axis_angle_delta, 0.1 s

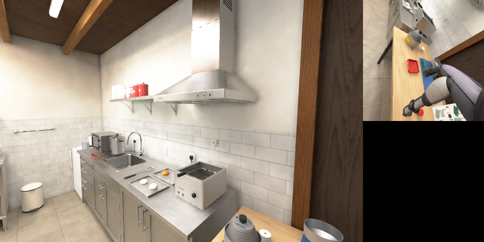R 341 -462 325, 0 0 -100, 99 13 0, 81, tips 13 -11 103, 20 89 104, 5 90 105, -8 34 56. Base. Head 8 4. Camera 141 11 711, 99 14 -8, 15 -99 0

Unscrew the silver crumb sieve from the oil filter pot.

position: -0.1 0.0 0.0; thumb: 0.0 0.0 0.0; index: 0.0 0.0 0.0; middle: 0.0 0.0 0.0; ring: 0.0 0.0 0.0
base: 0.1 0.0 0.1
